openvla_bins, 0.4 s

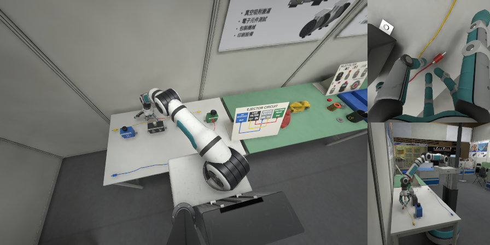R -317 -51 1106, -17 49 85, 9 -86 51, 27, tips 0 -21 147, 109 -35 133, 12 17 147, -13 17 147, -111 -36 131. Base. Camera 976, 0 -51 -86

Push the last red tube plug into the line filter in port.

121 126 136 128 128 128 43 128 128 128 128 128 128 128 128 128 128 128 128 128 128 128 128 128 128
